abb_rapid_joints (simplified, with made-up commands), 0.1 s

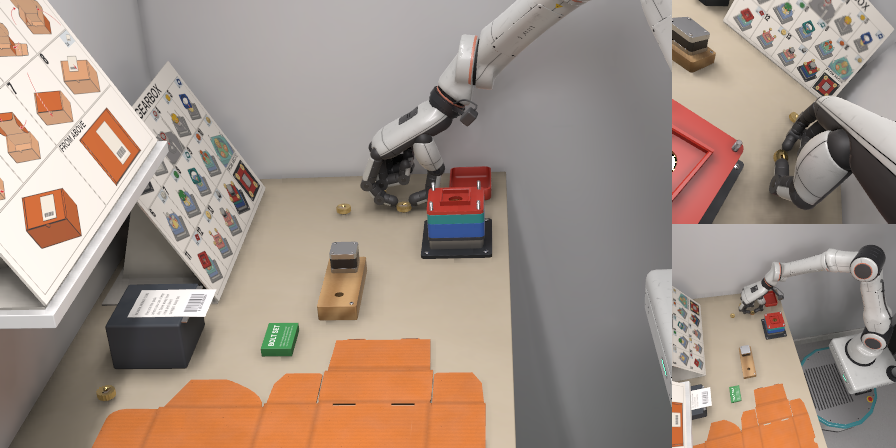R joints 46 26 103 43 40 -97, 569 -364 809, 2 0 -100, 100 0 2, 6, tips 25 47 155, 25 86 156, 9 62 95, -14 58 85, -30 58 76. Torso joints 405. Base. Camera 423 1433 1677, 13 -89 -44, -99 -11 -9
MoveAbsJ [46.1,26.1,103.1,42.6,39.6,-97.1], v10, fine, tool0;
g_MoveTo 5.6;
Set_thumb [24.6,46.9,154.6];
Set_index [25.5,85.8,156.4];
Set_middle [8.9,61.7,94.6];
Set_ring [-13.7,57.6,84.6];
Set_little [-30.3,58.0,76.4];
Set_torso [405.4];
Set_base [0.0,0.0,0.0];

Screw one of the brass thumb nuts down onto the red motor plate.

MoveAbsJ [46.1,25.5,102.9,41.6,40.1,-96.3], v40, fine, tool0;
g_MoveTo 0.0;
Set_thumb [24.6,52.8,152.4];
Set_index [26.5,79.9,153.6];
Set_middle [8.9,61.7,90.6];
Set_ring [-14.7,58.6,80.6];
Set_little [-30.3,59.1,73.4];
